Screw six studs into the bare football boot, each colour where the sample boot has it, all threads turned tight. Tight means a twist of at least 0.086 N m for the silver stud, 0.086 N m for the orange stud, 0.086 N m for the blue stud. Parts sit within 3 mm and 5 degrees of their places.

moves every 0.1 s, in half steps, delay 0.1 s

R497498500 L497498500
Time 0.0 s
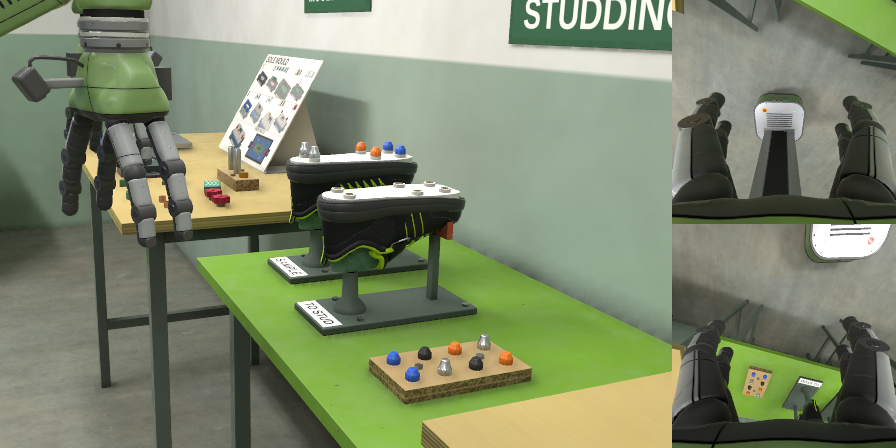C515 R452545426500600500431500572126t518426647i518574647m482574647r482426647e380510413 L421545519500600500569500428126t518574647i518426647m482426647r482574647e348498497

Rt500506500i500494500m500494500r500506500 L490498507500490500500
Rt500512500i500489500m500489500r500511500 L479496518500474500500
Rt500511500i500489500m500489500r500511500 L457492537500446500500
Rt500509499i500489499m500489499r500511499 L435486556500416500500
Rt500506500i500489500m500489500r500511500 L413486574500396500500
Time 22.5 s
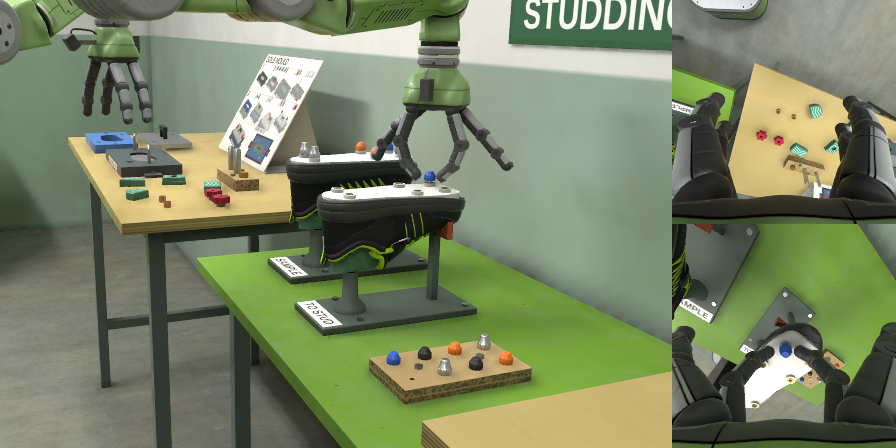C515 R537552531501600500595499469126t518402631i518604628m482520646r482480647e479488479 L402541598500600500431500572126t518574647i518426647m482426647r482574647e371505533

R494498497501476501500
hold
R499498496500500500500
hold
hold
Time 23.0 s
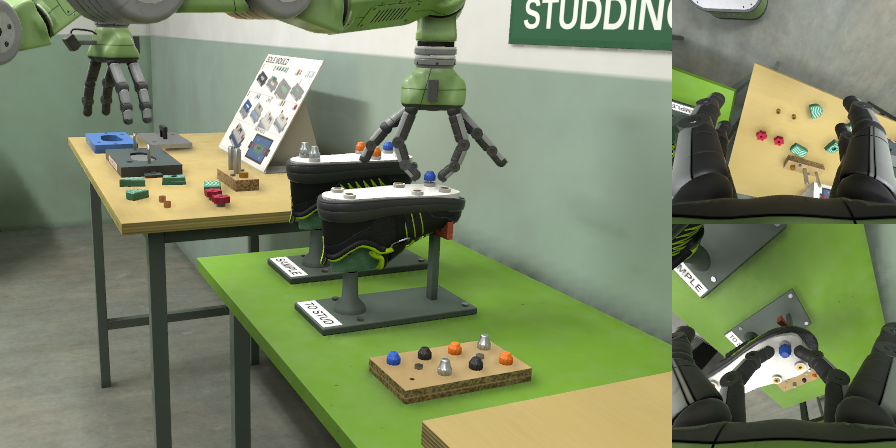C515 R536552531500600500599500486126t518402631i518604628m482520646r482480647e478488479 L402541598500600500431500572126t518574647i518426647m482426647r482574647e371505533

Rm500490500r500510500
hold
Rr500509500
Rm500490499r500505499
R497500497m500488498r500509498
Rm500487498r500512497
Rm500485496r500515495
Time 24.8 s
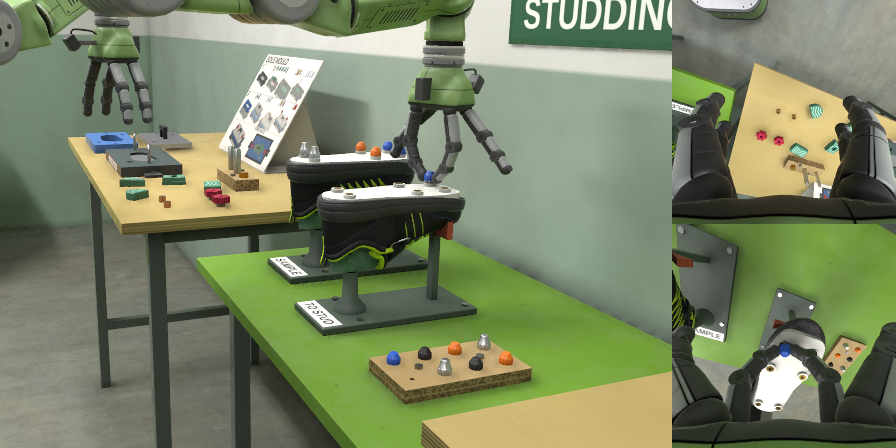C515 R539552529500600499554499416126t518402631i518604628m482514649r482488648e481491478 L402541598500600500431500572126t518574647i518426647m482426647r482574647e371505533

R499502479500624500500
R493502479500624500500
R489502480500624500500
R485502482500624500500
R482502484500624500500
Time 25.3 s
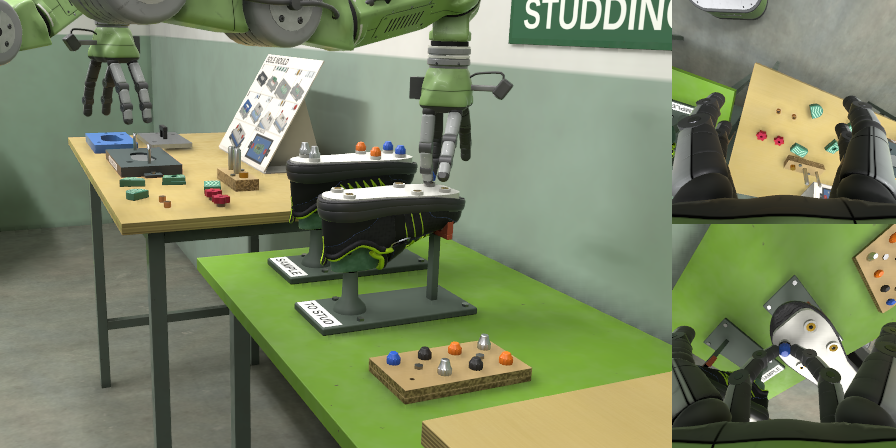C515 R540552525500600500450500413126t518402631i518604628m482514649r482487648e479498475 L402541598500600500431500572126t518574647i518426647m482426647r482574647e371505533

R479502487500624500500
R477502491499624501500m500493496r500505497
R476502496499624501500r500508496
R476502501499624501500m500492495r500509495
R477500506500624500500m500488494r500514494
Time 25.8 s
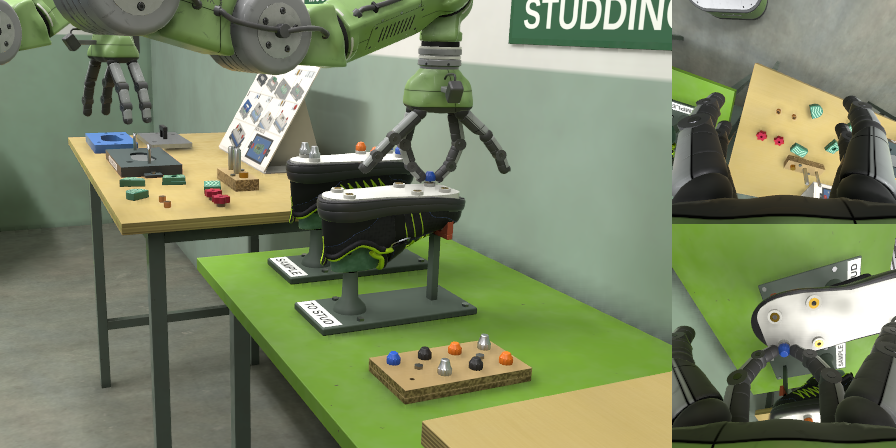C515 R535552522500600500400500504126t518402631i518604628m482513647r482486648e477505474 L402541598500600500431500572126t518574647i518426647m482426647r482574647e371505533

R480500508500624500500m500486494r500517493
R483500511501622501500m500483493r500517493
R486498514501622501500
R489498517500624500500
R493500518500622500500m500495500r500507499
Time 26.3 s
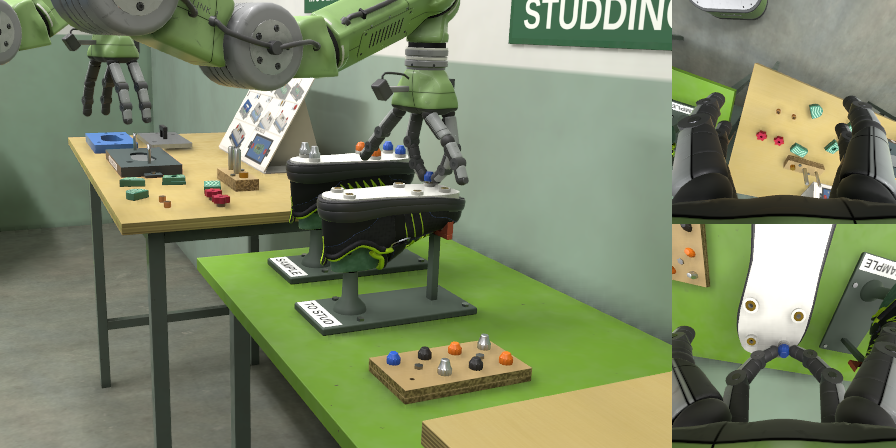C515 R531552525500600500458500591126t518402631i518604628m482513647r482486647e475508475 L402541598500600500431500572126t518574647i518426647m482426647r482574647e371505533

R497498517500622500500m500492499r500511498
R500500517501622501500m500490499r500512498
R504502516501624501500m500487497r500514497
R507502513500624500500m500484495r500516495
R510502510500622500500m500483492r500519492
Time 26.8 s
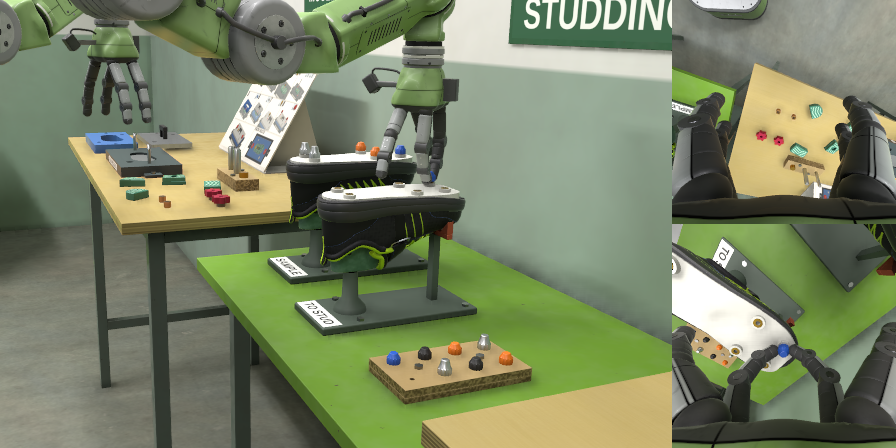C515 R532552530500600500561500579126t518402631i518604628m482513649r482486649e476505478 L402541598500600500431500572126t518574647i518426647m482426647r482574647e371505533

R513504507500618500500
R511502503501598501500
R508502500503574500500m500494496r500506496
R504502499501540499500m500493496r500507496
Rm500490495r500508495
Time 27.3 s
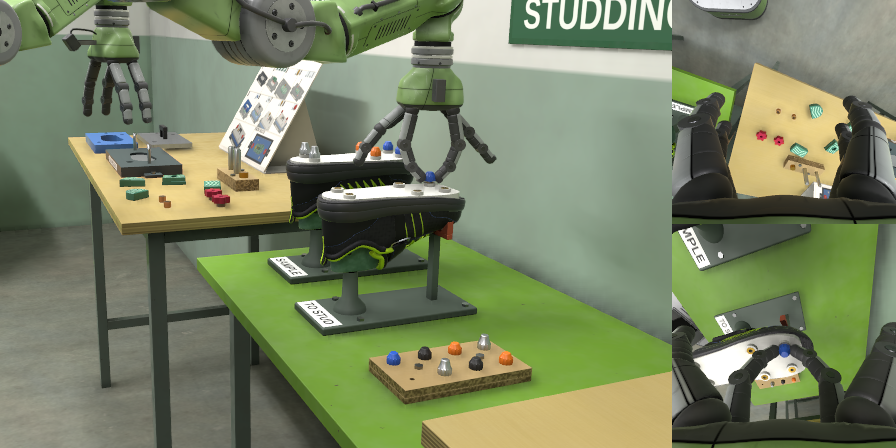C515 R535552531500600500600500506126t518402631i518604628m482514648r482487648e479501480 L402541598500600500431500572126t518574647i518426647m482426647r482574647e371505533

R497500497m500486494r500512494
Rm500482493r500515494
Rm500483493r500516494
Rm500506500r500492500
Rm500511500r500490499
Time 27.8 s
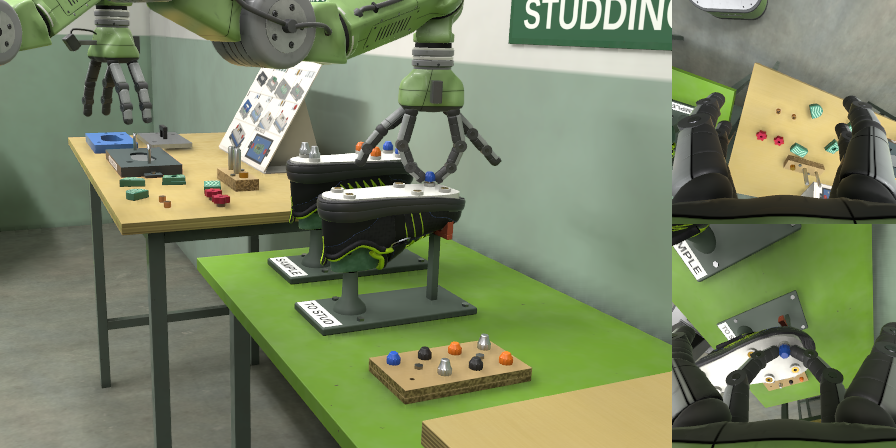C515 R535553531501600500600499504126t518402631i518604628m482514647r482487647e478502480 L402541598500600500431500572126t518574647i518426647m482426647r482574647e371505533

Rm500510499r500492498
Rm500508500r500493500
Rm500500499r500499501
Rm500497500r500501501
Rm500496500r500503501
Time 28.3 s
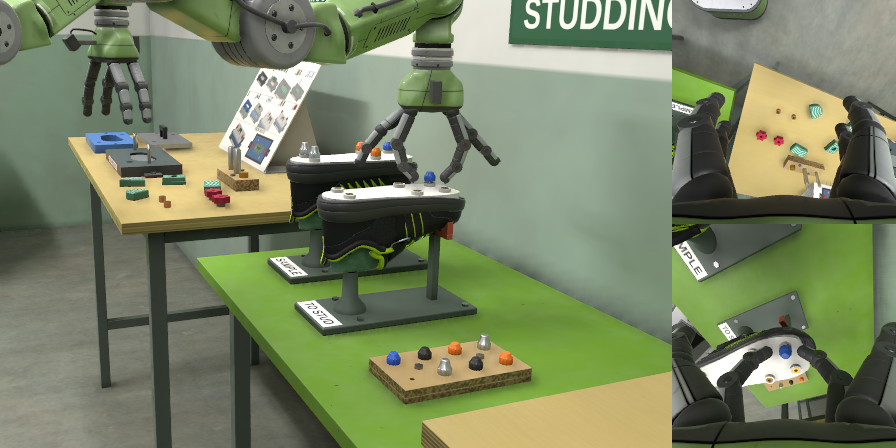C515 R535553531500600500600500504126t518402631i518604628m482523646r482478646e478502480 L402541598500600500431500572126t518574647i518426647m482426647r482574647e371505533

hold
hold
Rm500499500
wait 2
R494498497500476500500
R490498496500448500500
R484498493500416500500
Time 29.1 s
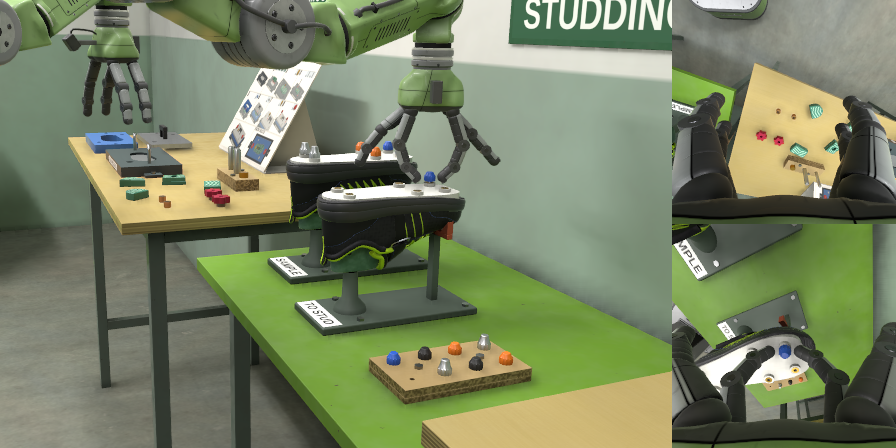C515 R535553531500600500599500515126t518402631i518604628m482520646r482480647e478502479 L402541598500600500431500572126t518574647i518426647m482426647r482574647e371505533

R482496490500394500500
R483498486500380500500
R486498483500376500500
R489498480499378501500
R493498479499378501500
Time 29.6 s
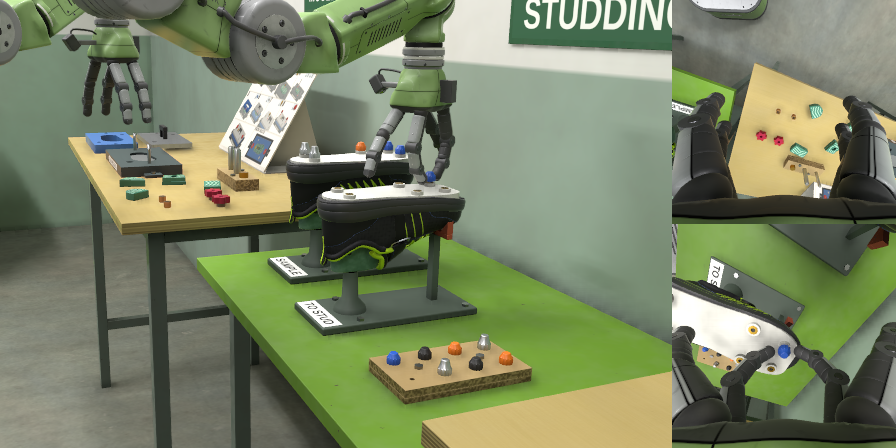C515 R531552529501600500543499590126t518402631i518604628m482520646r482480647e475507477 L402541598500600500431500572126t518574647i518426647m482426647r482574647e371505533

R499498479500378500500
R502500479500378500500
R504498482500376500500
R509498483500376500500
R511498486500378500500
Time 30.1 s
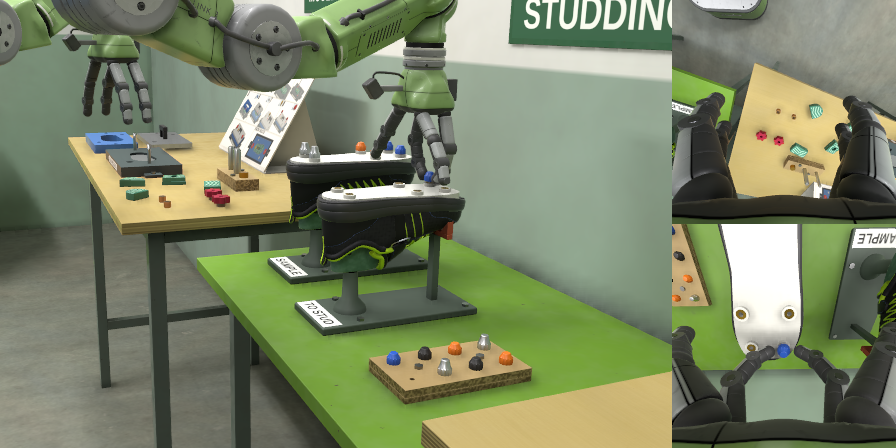C515 R532552524500600501440499580126t518402631i518604628m482520646r482480647e475507474 L402541598500600500431500572126t518574647i518426647m482426647r482574647e371505533

R513498487500378500500
R516498490499378499500
R517498494499378499500
R517498500500378500500
R516498504500378500500
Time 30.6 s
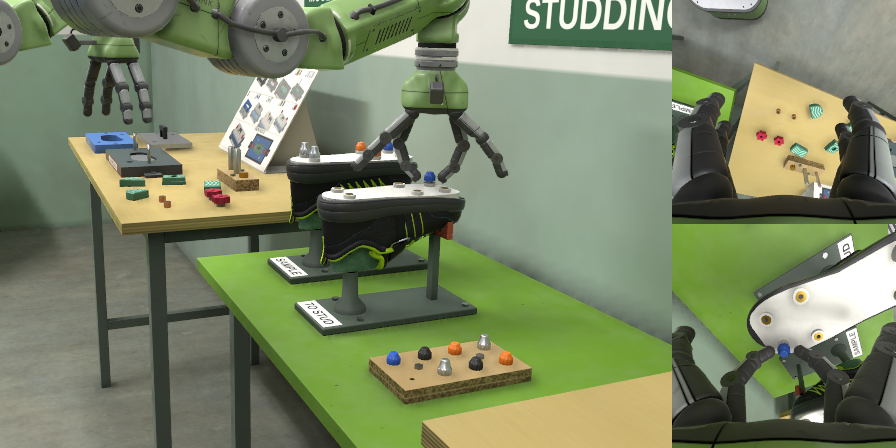C515 R536552522500600500401499484126t518402631i518604628m482520646r482480647e478502474 L402541598500600500431500572126t518574647i518426647m482426647r482574647e371505533

R513498507501378499500
R511498509501378499500
R507498513500378500500
R504496516500378500500
R501498516501378499500
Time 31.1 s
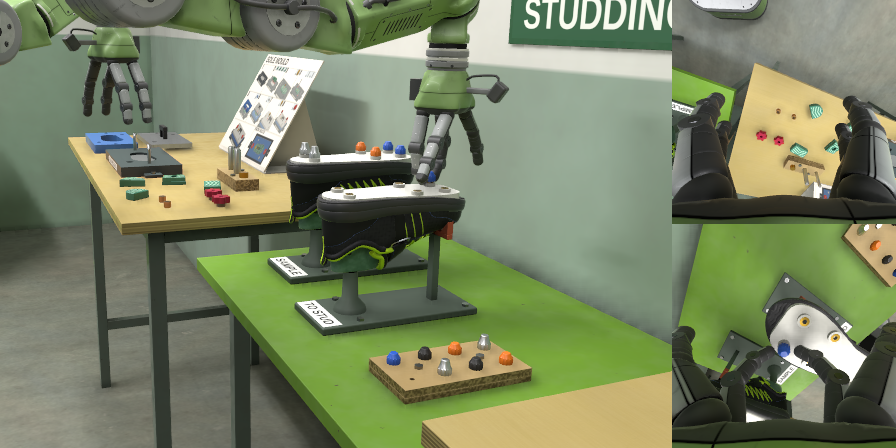C515 R539552525499600499468499405126t518402631i518604628m482520646r482480647e480494477 L402541598500600500431500572126t518574647i518426647m482426647r482574647e371505533

R497498517503378500500
R493498516501378499500
R490496513501378499500
R484500510500378500500
R483498508500382500500e496494507
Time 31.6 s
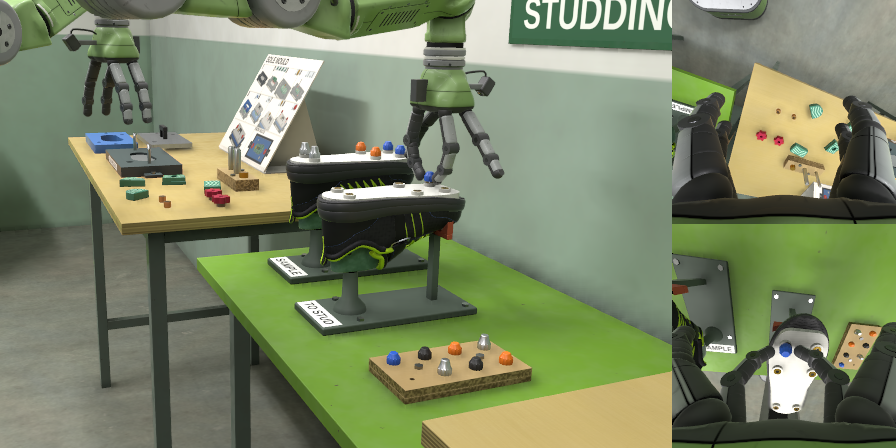C515 R538552530500600500569500428126t518402631i518604628m482520646r482480647e480489479 L402541598500600500431500572126t518574647i518426647m482426647r482574647e371505533

R484498504500400500500e496498504
R489498500500428500500e496496501 Le503502503
R493498499500460500500
hold
hold
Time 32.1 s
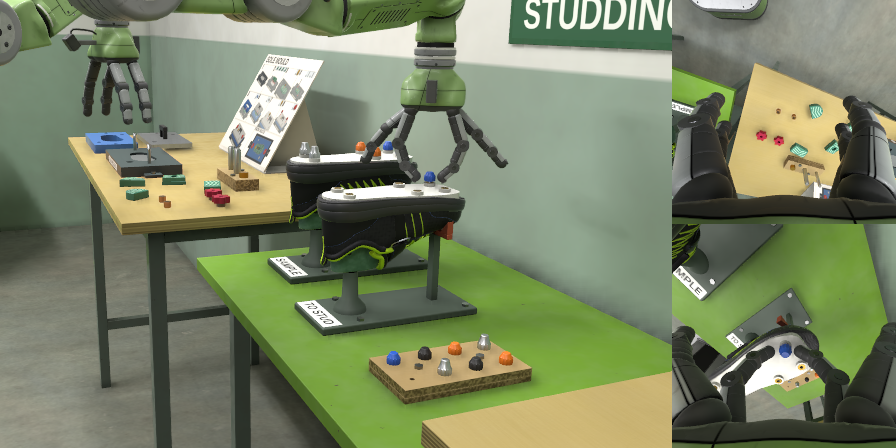C515 R536552531500600500599499486126t518402631i518604628m482520646r482480647e478489479 L402541598500600500431500572126t518574647i518426647m482426647r482574647e371506533

hold
Rm500490500r500508500
Rr500510500
hold
Rm500491499
Rm500487497r500509498
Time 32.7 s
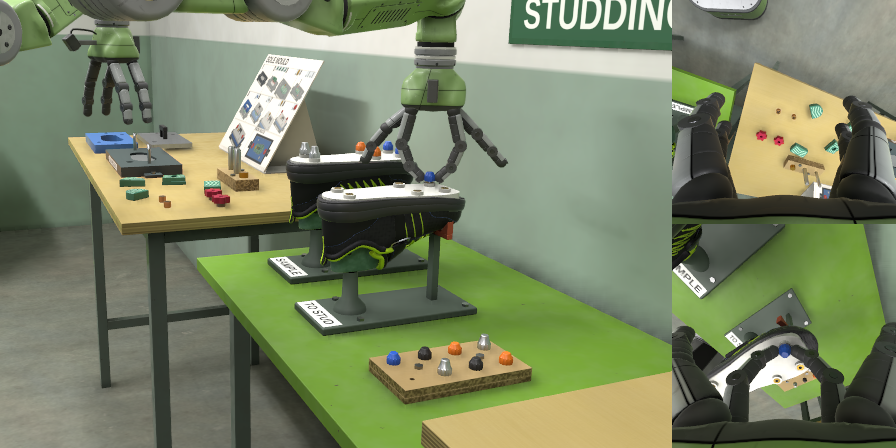C515 R536552531501600500599499485126t518402631i518604628m482515648r482486648e478489479 L402541598500600500431500572126t518574647i518426647m482426647r482574647e371506533

Rm500486496r500512496
Rm500484494r500515494
Rm500482492r500518492
Rm500481492r500518492
Rr500518492
hold
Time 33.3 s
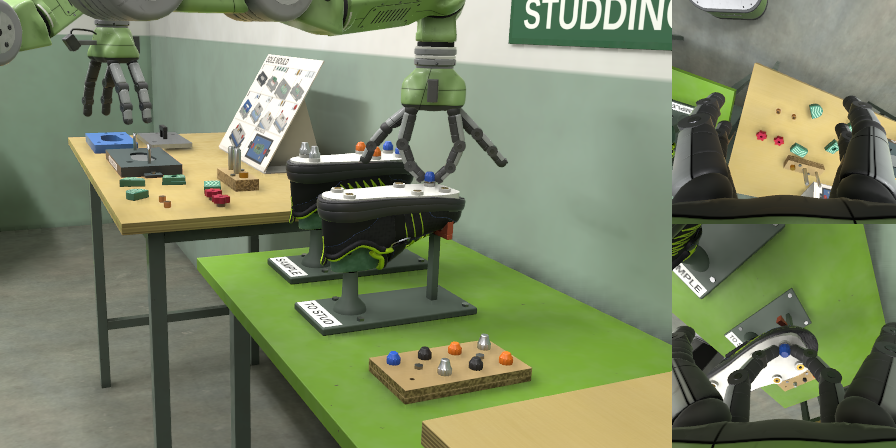C515 R536552531500600500599499485126t518402631i518604628m482514648r482487648e478489479 L402541598500600500431500572126t518574647i518426647m482426647r482574647e371506533

hold
R501500496500524500500
R503500494500552500500
R509500492500586500500
R510500487501608501500
R510500484501620499500
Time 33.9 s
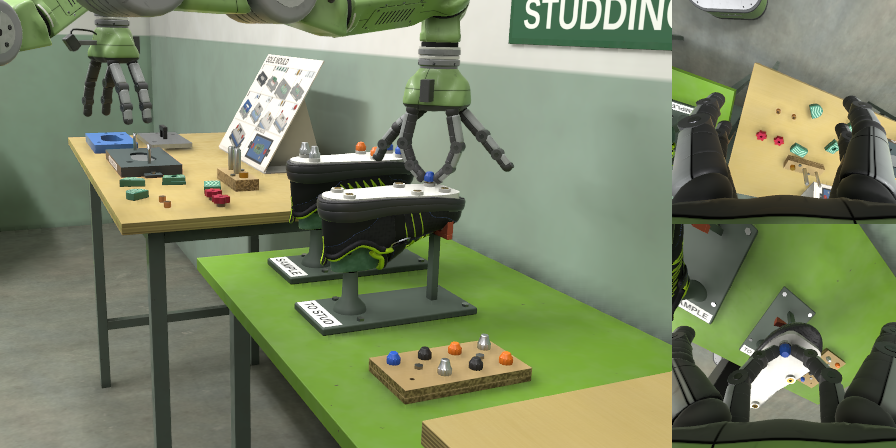C515 R538552530500600499578500437126t518402631i518604628m482514648r482488648e480490479 L402541598500600500431500572126t518574647i518426647m482426647r482574647e371506533

R507500482501624499500
R502500479500624500500
R499500479500624500500
R494500477500624500500
R490500479500622500500
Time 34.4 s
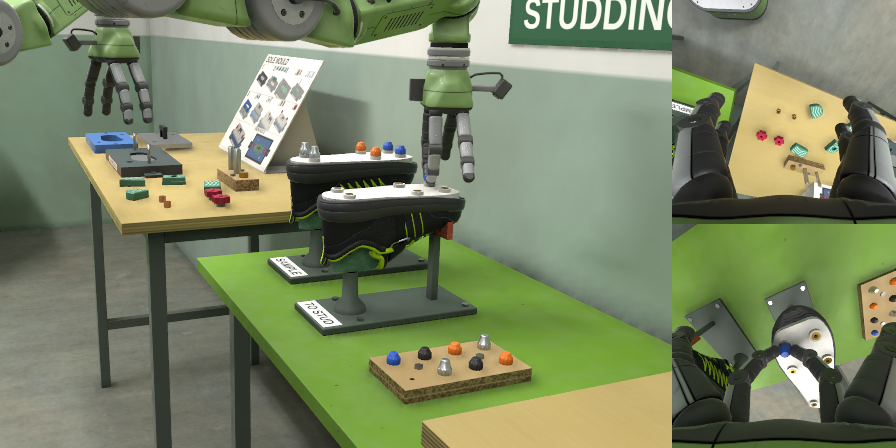C515 R540552526500600500481500402126t518402631i518604628m482514648r482487648e480495476 L402541598500600500431500572126t518574647i518426647m482426647r482574647e371506533

R487500482500624500500
R483500483500624500500
R480500489500622500500
R477500491500622500500
R479500496500622500500
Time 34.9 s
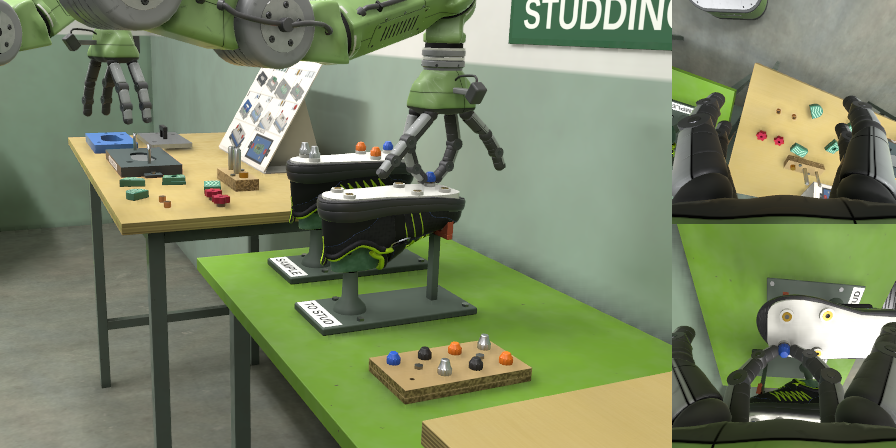C515 R537552522500600500404500471126t518402631i518604628m482513648r482486648e478503474 L402541598500600500431500572126t518574647i518426647m482426647r482574647e371506533

R477500500500624500500
R479500504500624503500
R479500507500622503500
R482500510500622500500
R484500513500622500500
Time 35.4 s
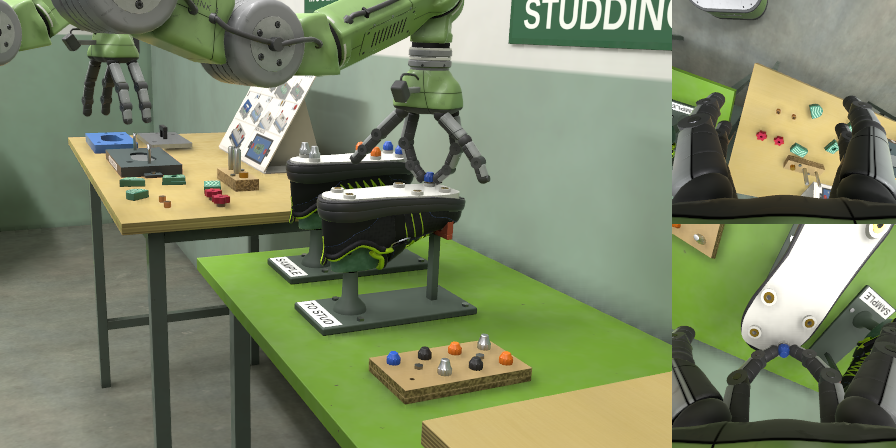C515 R532552523500600500430500571126t518402631i518604628m482513648r482486648e475507474 L402541598500600500431500572126t518574647i518426647m482426647r482574647e371506533

R489500514500622500500m500495498r500507498
R493500516500622500500m500492496r500510496
R497500517500622500500m500489495r500514495
R500500517501622501500m500486493r500517493
R504500516501622501500m500483492r500518493
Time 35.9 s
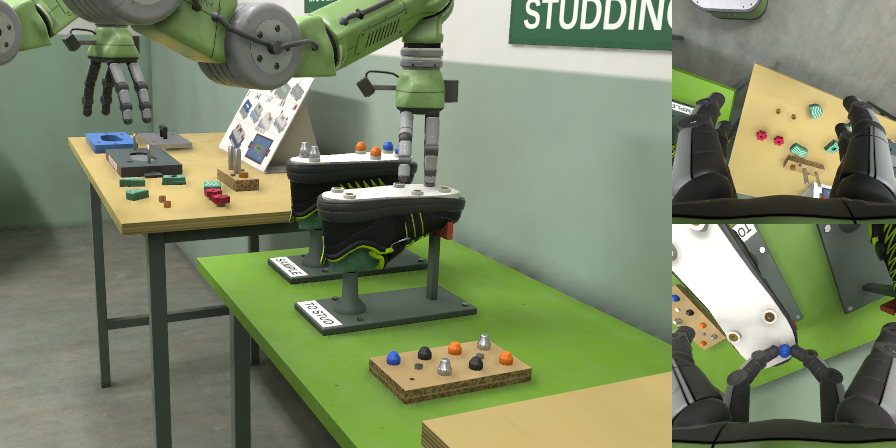C515 R531553528500600500530500595126t518402631i518604628m482514647r482487648e475507477 L402541598500600500431500572126t518574647i518426647m482426647r482574647e371506533

R508500514501622501500m500482492r500518492
R511498511500622500500
R513498507500618500500
R511498503501598499500
R508498500501572499500m500494499r500504499
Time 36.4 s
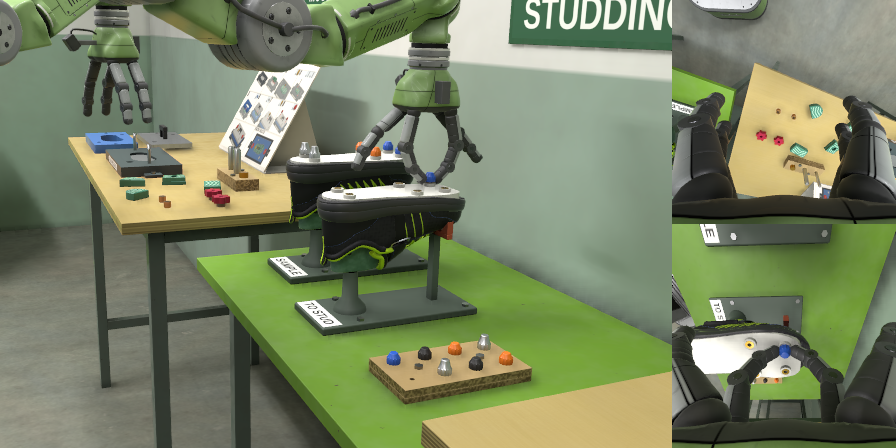C515 R534553531500600500597500524126t518402631i518604628m482514647r482488647e478502479 L402541598500600500431500572126t518574647i518426647m482426647r482574647e371506533

R503498497501540499500m500490499r500506499
Rm500487498r500508498
Rm500486496r500512496
R497502497500500500500m500482494r500514495
Rm500481492r500517493
